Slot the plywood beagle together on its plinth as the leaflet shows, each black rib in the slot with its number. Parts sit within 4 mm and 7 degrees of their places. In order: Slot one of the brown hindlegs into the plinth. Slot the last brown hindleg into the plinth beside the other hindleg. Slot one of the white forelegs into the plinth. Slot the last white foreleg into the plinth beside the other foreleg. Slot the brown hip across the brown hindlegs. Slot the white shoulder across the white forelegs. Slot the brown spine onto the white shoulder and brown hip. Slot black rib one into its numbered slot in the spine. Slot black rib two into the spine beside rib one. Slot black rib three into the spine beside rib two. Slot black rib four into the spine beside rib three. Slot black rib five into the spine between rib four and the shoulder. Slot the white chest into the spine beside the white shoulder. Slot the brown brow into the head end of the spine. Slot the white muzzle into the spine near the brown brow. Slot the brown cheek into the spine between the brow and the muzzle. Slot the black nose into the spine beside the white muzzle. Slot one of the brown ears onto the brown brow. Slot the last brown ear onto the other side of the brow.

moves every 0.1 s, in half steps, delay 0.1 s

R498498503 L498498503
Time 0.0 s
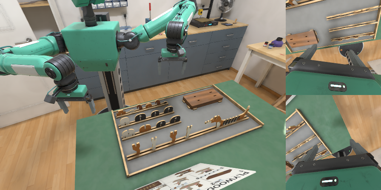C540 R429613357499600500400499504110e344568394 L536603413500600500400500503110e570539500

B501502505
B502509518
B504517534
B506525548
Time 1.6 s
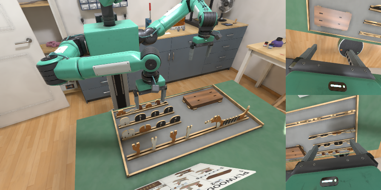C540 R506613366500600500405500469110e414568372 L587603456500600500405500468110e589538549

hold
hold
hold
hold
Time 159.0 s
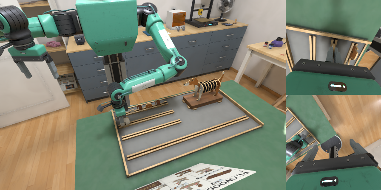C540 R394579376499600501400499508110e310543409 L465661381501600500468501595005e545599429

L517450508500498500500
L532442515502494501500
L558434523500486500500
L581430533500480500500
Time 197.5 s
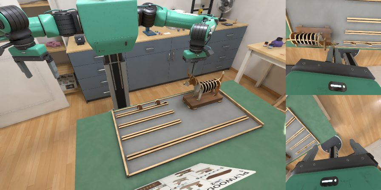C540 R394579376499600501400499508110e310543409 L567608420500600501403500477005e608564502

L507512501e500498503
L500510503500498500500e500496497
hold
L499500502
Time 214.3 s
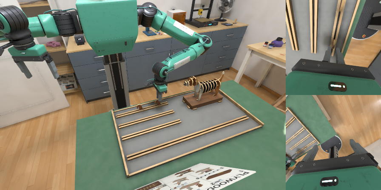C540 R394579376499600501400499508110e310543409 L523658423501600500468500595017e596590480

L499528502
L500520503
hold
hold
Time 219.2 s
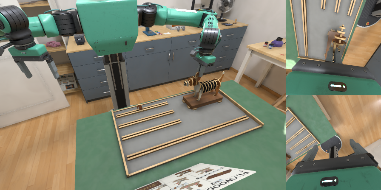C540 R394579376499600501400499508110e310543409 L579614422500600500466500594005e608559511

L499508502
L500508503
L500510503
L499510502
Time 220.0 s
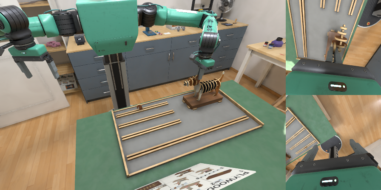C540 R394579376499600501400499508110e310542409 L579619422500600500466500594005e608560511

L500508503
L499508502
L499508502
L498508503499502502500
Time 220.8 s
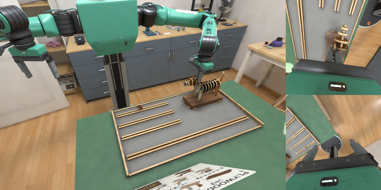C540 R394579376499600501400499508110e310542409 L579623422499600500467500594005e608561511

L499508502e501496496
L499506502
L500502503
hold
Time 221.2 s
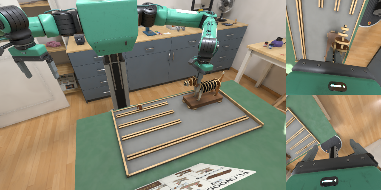C540 R394579376499600501400499508110e310543409 L579625422499600500468500595005e608561511

hold
hold
L499498502500500500510
L499498502500500500505
hold
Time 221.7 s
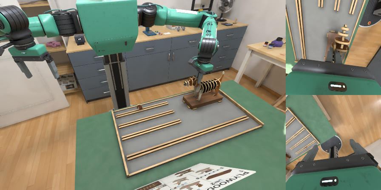C540 R394579376499600501400499508110e310543409 L579625422499600500468500595006e608561511

hold
L499490502
L499476502
L498462503
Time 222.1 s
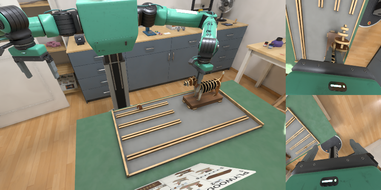C540 R394579376499600501400499508110e310543409 L579624422499600500468500595010e608561511

L495450503
L480450499
L457462496
L428484494500500500507
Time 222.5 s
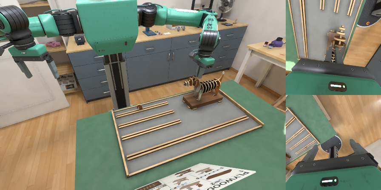C540 R394579376499600501400499508110e310543409 L577615422499600499468500595010e608559510

L405504491
L391520490
L388532490e487534420
L391540490
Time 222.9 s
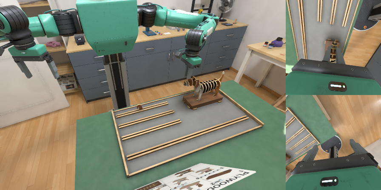C540 R394579376499600501400499508110e310543409 L558615420499600499468501595017e608564499

L391544490500500500500
L391548490
L393548489
L398550490500500500500
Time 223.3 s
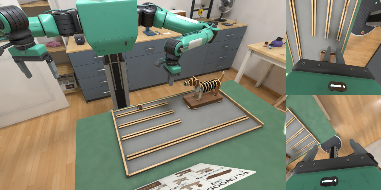C540 R394579376499600501400499508110e310543409 L533625417500600500468500595017e602574480

L398554490
L399558492
L399560492e436552429
L409560492
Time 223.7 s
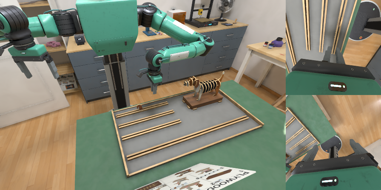C540 R394579376499600501400499508110e310543409 L510637415500600500468500595017e590587463

L424560493
L447554496
L473544499
L492530501
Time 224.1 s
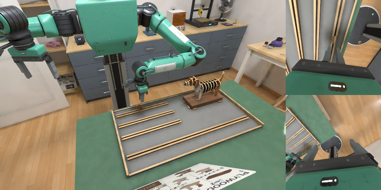C540 R394579376499600501400499508110e310543409 L492652413500600500468500595017e577598453

L500516503
L502508501
hold
hold
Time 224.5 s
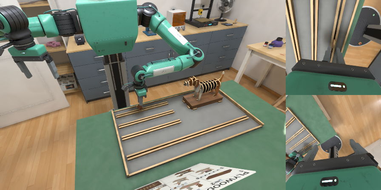C540 R394579376499600501400499508110e310543409 L492656413500600500468500595017e576599453

hold
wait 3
L505498504
hold
hold
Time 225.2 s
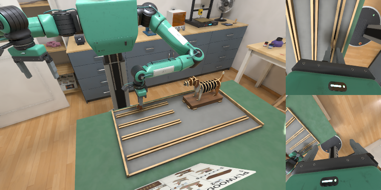C540 R394579376499600501400499508110e310543409 L492655413500600500468500595017e576599454

L500500503
hold
hold
L502506501
L502516501
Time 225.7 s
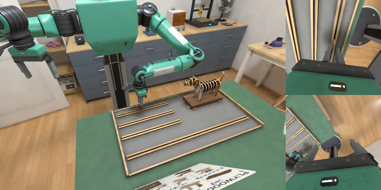C540 R394579376499600501400499508110e310543409 L492656413500600500468500595017e576599454

L500526503
L500530503
L502528501
L502520504
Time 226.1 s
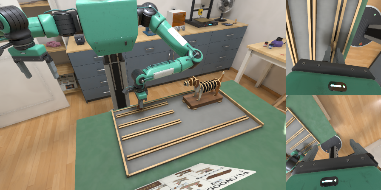C540 R394579376499600501400499508110e310543409 L492662413500600500468500595017e576601455

L500510503
L502502501
hold
L502498501500500500482
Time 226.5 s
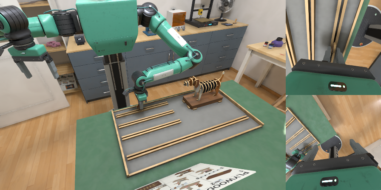C540 R394579376499600501400499508110e310543409 L492664413500600500468500595017e575602456

hold
L500498503
hold
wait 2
L502482501
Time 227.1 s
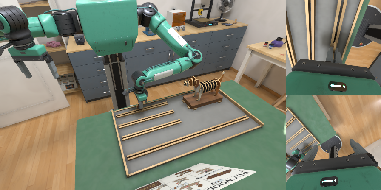C540 R394579376499600501400499508110e310543409 L492664413500600500468500595005e575602456

L503464502
L515446507
L534432512
L562422516
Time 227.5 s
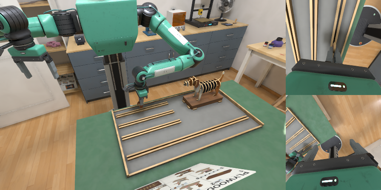C540 R394579376499600501400499508110e310543409 L494655413500600499468500595005e577600455

L584420523
L595422525
L600424526e566432568
L600428526e561428574
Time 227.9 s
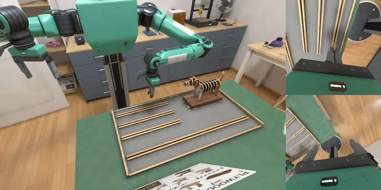C540 R394579376499600501400499508110e310543409 L513638417500600499468500595005e591588465

L600430526
L604430526
L604432526
L606434528
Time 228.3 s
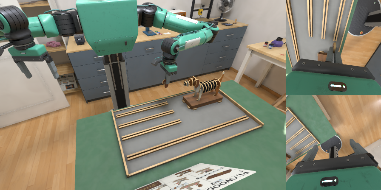C540 R394579376499600501400499508110e310543409 L536622422500600500468500595005e603572484

L607438526
L608444527
L607448526
L598462524
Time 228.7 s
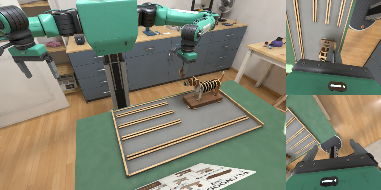C540 R394579376499600501400499508110e310543409 L560609428500600500468500595005e608560505

L583478520
L554498512
L526512506
L509516505
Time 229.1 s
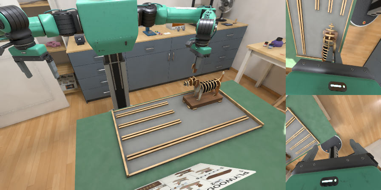C540 R394579376499600501400499508110e310543409 L576607431500600500468500595005e608555519

L500510503
L499504502498500499500
hold
hold
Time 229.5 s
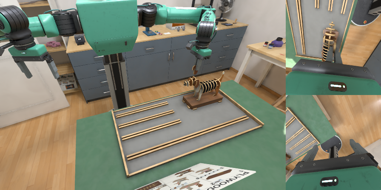C540 R394579376499600501400499508110e310543409 L576608431500600500468500595005e608555519

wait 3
L496500502
hold
L497498500
hold
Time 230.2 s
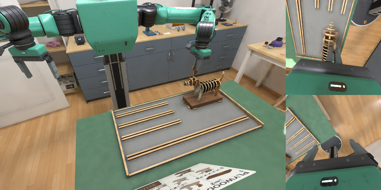C540 R394579376499600501400499508110e310543409 L576609431500600500468500595005e608555519

hold
hold
L499504504502500501500
L499508504
L499510502
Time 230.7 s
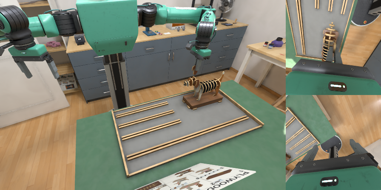C540 R394579376499600501400499508110e310543409 L576609431500600501468499595005e608555519

L499510502
L499508502
L500508503
L500508503
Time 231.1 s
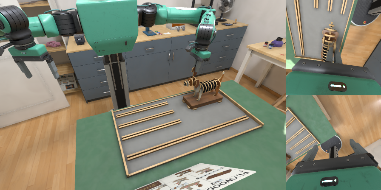C540 R394579376499600501400499508110e310543409 L576611431500600501468499595005e608556519

L499510502
L499510502
L499508502
L498508503
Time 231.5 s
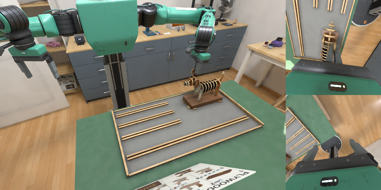C540 R394579376499600501400499508110e310543409 L576614431500600501468499595005e608556519

L498508503
L499508502
L500508500
L499508502
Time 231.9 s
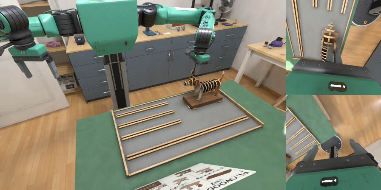C540 R394579376499600501400499508110e310543409 L576616431500600501468499595005e608556519

L500508503
L500508503
L499508502
L499510502
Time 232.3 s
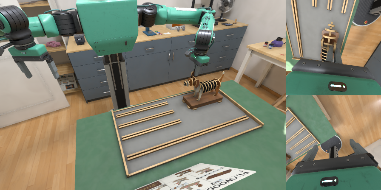C540 R394579376499600501400499508110e310543409 L576618431500600501468499595005e608557519

L499510502
L499508502
L499508502
L499508502
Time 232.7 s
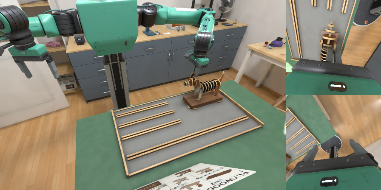C540 R394579376499600501400499508110e310543409 L576621431500600501468499595005e608557519

L499508502
L500508503
L500508503
L499508502
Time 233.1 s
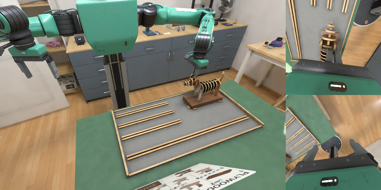C540 R394579376499600501400499508110e310543409 L576623431500600501468499595005e608558518

L499508502
L499508502
L499504502
hold
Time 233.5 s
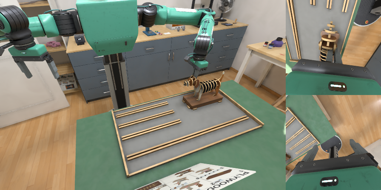C540 R394579376499600501400499508110e310543409 L576625431500600501468499595005e608558518

L499500502
hold
hold
L499498502500500500510
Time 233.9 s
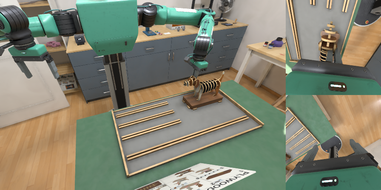C540 R394579376499600501400499508110e310543409 L576626431500600501468499595005e608559518

L499498502500500500505
hold
hold
L499496502
